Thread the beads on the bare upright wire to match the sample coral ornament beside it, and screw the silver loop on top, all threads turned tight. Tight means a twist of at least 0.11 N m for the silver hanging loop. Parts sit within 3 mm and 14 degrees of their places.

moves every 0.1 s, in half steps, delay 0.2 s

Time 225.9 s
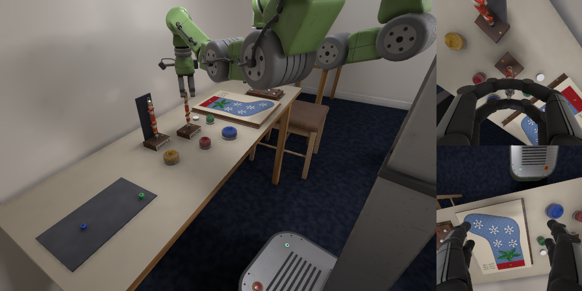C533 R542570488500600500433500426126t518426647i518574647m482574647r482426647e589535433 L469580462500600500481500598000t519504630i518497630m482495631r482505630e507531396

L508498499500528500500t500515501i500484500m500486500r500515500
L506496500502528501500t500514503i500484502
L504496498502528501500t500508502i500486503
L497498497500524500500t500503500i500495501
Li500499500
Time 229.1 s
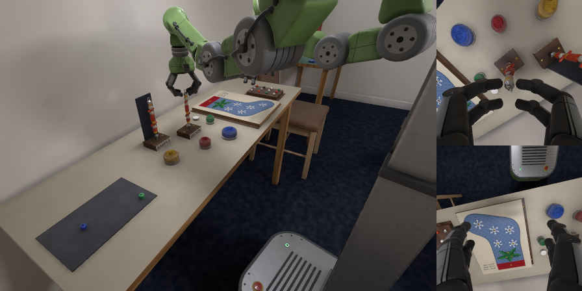C533 R543570489500600500433500426126t518426647i518574647m482574647r482426647e589535433 L466580466500600500406500467016t519516630i518484631m482484631r482516630e504533401

Lt500497500i500501500m500505500r500495500
Lt500502500i500499500m500505500r500495500
Lm500505500r500495500
Lm500505500r500495500
Lm500505500r500495500
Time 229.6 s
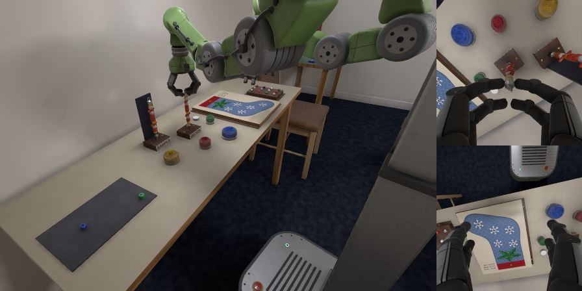C533 R543570489500600500433500426126t518426647i518574647m482574647r482426647e589535433 L466580466500600500405500467015t519516630i518485631m482491631r482509630e504533401

Lt500494498i500508496m500506496r500495496
Lt500486493i500520488m500517487r500484488
Lt500480487i500528479m500525477r500475478
Lt500481487i500528478m500526477r500474478
Lt499481487i500529478m500526477r500474478
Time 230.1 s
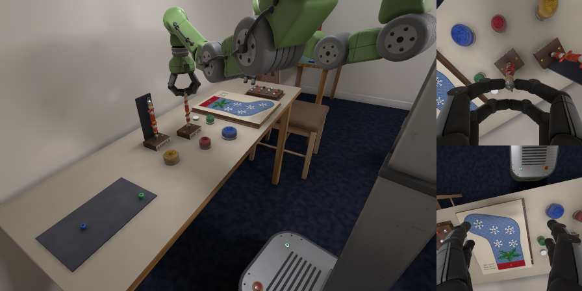C533 R543570489500600500433500426126t518426647i518574647m482574647r482426647e589535433 L466580466500600500406500467009t519513629i518488630m482495629r482506629e504533401

Lt499483489i500527481m500525480r500475481
Lt499486492i500523486m500521485r500479486
Lt500484490i500525483m500523482r500477483
Lt500482487i500527480m500526478r500475479
L500498500500502500500t500481486i500528479m500527477r500474478
L502498501500508500500
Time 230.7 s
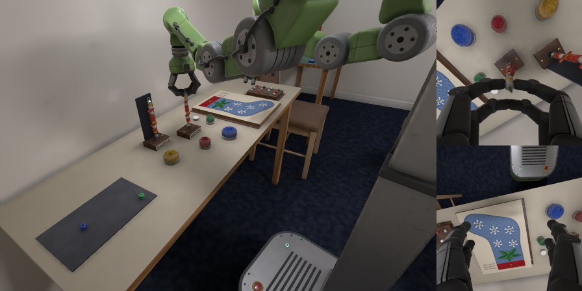C533 R543570488500600500433500426126t518426647i518574647m482574647r482426647e589535433 L466580466500600500406500467008t518511630i518488630m482495629r482505629e504533400

L503498500500516500500
L504498501500524500500
L504498501500528500500
L506498502500530500500
L506498502500530500500
